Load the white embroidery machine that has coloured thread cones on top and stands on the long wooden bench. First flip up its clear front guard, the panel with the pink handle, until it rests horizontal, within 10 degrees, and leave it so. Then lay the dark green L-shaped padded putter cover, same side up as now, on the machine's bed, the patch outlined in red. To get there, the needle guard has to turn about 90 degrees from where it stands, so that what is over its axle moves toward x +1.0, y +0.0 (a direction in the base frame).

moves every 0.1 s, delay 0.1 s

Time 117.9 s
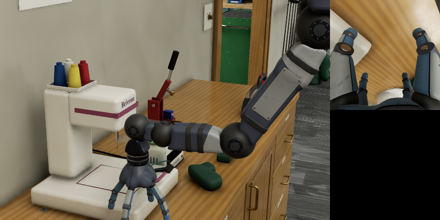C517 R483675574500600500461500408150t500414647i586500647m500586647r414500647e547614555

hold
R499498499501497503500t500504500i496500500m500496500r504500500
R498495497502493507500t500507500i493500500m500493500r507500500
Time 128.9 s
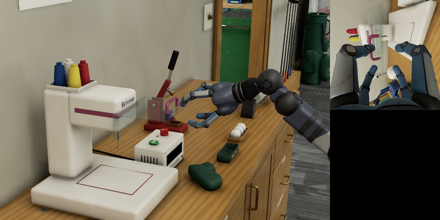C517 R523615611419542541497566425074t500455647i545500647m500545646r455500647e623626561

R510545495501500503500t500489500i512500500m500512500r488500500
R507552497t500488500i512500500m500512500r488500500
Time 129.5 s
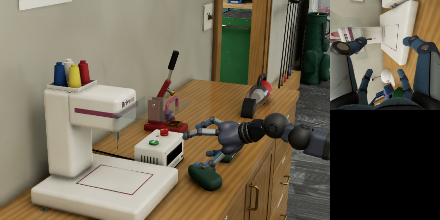C517 R528643612421541544492566425113t500435647i564500647m500564647r436500647e636625555

R524528524497518498500m500508500
R525525524497519498500
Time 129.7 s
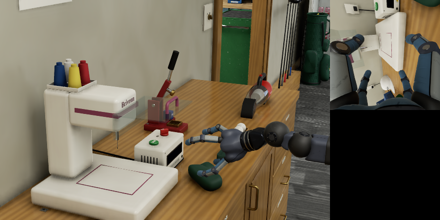C517 R534651619429544555482564425129t500427647i572500647m500572647r427500647e638625555

R524523522498518498500
R520518517499514498500
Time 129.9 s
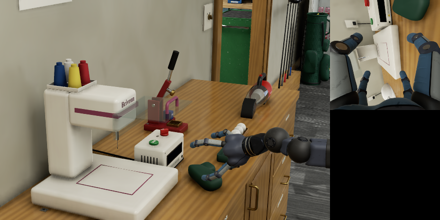C517 R540656624437546563473563427132t500426647i573500647m500574647r426500647e638625556

R514512512499510499500
R507506506
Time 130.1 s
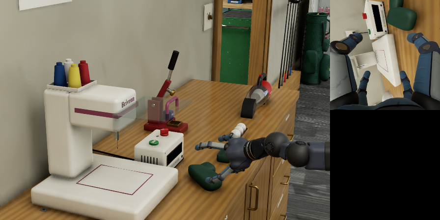C517 R543659627442547567468563429132t500426647i573500647m500574647r426500647e637625556

R502502502500502500500
hold
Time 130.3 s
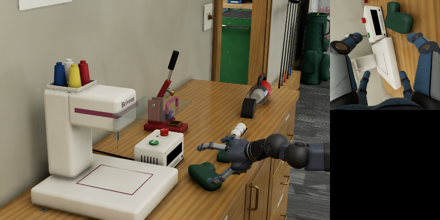C517 R544660627444547568467563429132t500426647i573500647m500574647r426500647e637625556

R499500500
B501500499
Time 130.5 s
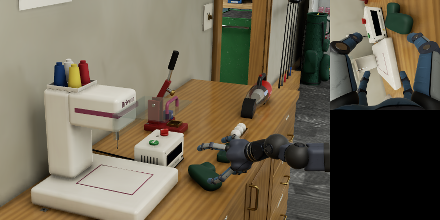C517 R544659627444547568467563430132t500426647i573500647m500574647r426500647e637625557

B509501491
B523501476
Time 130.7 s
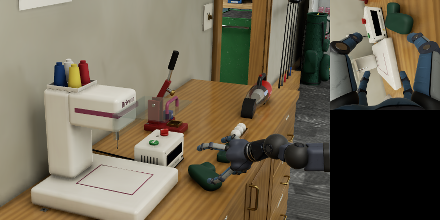C517 R544660629444547569466563430132t500426647i573500647m500574647r426500647e636625557

B538501460
B547501451
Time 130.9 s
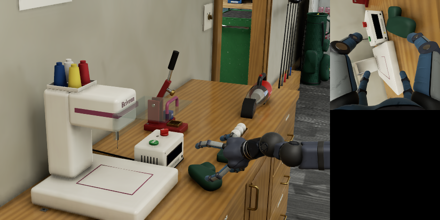C517 R542660638448547572462563432132t500426647i573500647m500574647r426500647e630625562

B546501452
B535500463
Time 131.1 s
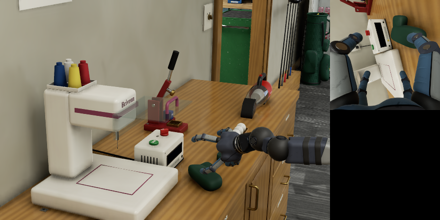C517 R540659648452546575458563434132t500426647i573500647m500574647r426500647e626625565

B518500480
hold
